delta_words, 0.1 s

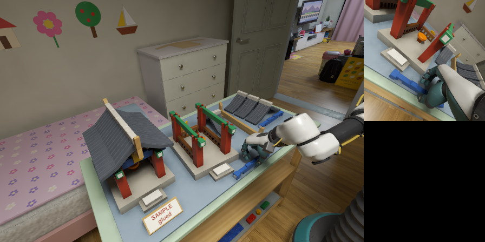R 230 503 476, 0 100 0, -57 0 82, 26, tips 15 26 124, 24 68 125, 6 68 125, -10 40 66, -21 39 60. Base. Camera 545, -4 55 84, 100 7 0

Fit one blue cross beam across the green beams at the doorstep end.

R down 11 near 1 tipaway 0 open 1t500500500i500499500m500500500r500500499l499500500 B500500500
